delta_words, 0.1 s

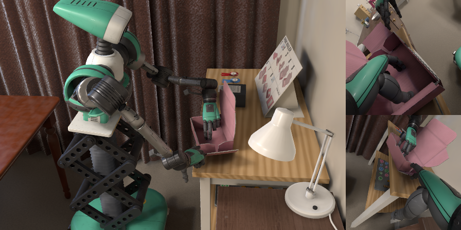R 24 963 1156, 14 97 22, 48 -26 84, 96, tips 15 -3 124, 27 143 97, -2 122 123, -10 40 66, -22 39 60. L 107 981 1437, 1 100 -1, 2 0 100, 63, tips 16 -10 124, 24 -86 125, 6 -89 125, -10 -40 66, -21 -40 59. Base. Camera 1798, -3 52 85, 100 5 0

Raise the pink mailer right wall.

R right 4 up 3 near 3 ccw 1t500500500i500501499m508516490r500500500l500500500 L left 3 down 12 away 1 tipleft 1 close 2t500498501i500500500m502498502l499500500 B500500500
